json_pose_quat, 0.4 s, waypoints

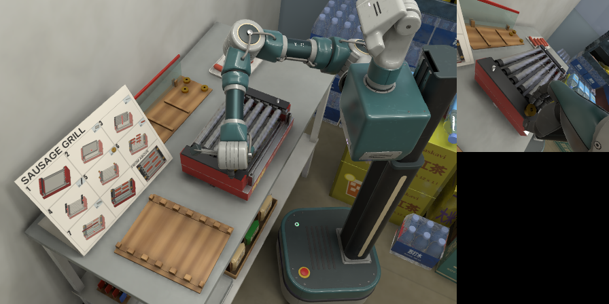R 424 50 128, 0 1 -100, -22 -98 -1, 37, tips 15 21 125, 21 72 125, 4 73 125, -13 74 122, -28 75 109. Base. Camera 479 815 1196, -3 -61 -79, -100 4 1
{"arm": {"position": [0.424, 0.050, 0.128], "rotation": [0.006, -0.994, 0.111, 0.000], "gripper": 0.037, "thumb": [0.015, 0.021, 0.125], "index": [0.021, 0.072, 0.125], "middle": [0.004, 0.073, 0.125], "ring": [-0.013, 0.074, 0.122], "little": [-0.028, 0.075, 0.109]}, "base": [0.000, 0.000, 0.000]}

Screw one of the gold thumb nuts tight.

{"arm": {"position": [0.425, 0.050, 0.129], "rotation": [0.001, -0.939, -0.343, -0.004], "index": [0.021, 0.072, 0.126]}}
